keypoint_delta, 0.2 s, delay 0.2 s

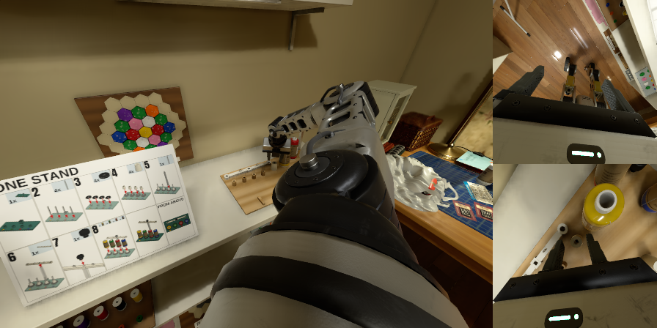R 130 464 698, 6 91 42, 99 0 -16, 42. L -334 226 -99, 0 100 0, 41 0 91, 110. Base. Head -66 35. Camera 535, 0 58 81, 100 0 0

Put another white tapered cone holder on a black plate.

R499521500 B500500500 E501500
